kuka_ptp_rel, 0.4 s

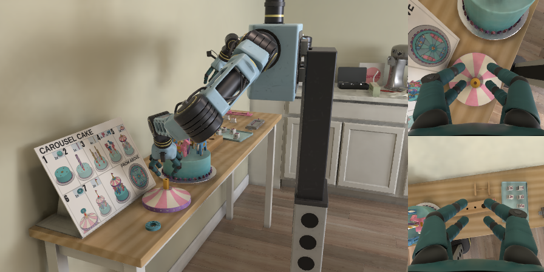R joints 104 116 -103 134 -112 69 -54, 383 -455 1195, 48 -13 -87, -26 -97 0, 27, tips 19 -22 131, 19 21 131, -19 22 131, -19 -22 131. L joints 32 57 -66 113 -116 51 -116, 390 127 978, 12 -45 -88, -96 -27 0, 36, tips 19 26 131, 19 -26 131, -19 -26 131, -19 26 131. Torso joints 909. Base. Camera -85 1294 1483, 27 -92 -29, -96 -28 0

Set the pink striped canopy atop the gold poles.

R: GRIP(26.9)
L: PTP_REL {A1 -1.73, A2 -2.49, A3 -1.50, A4 -5.36, A5 -0.96, A6 -3.59, A7 -3.38}
L: GRIP(36.3)
